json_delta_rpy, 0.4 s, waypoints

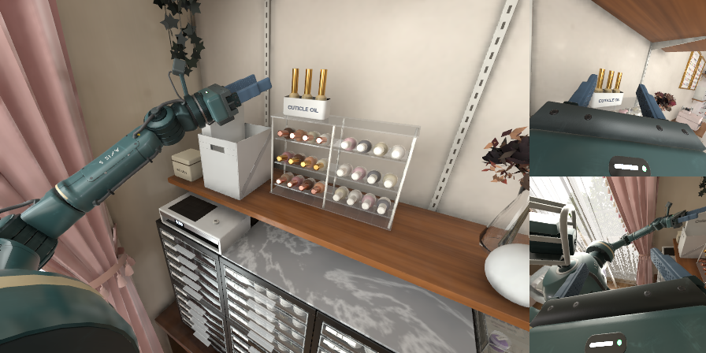R 333 -83 400, -37 91 -18, 93 38 -1, 110. L 550 363 315, 79 -51 34, -54 -84 0, 70. Camera 106 50 371, 74 49 -46, 55 -83 0

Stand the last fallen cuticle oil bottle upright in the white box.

{"done": true}
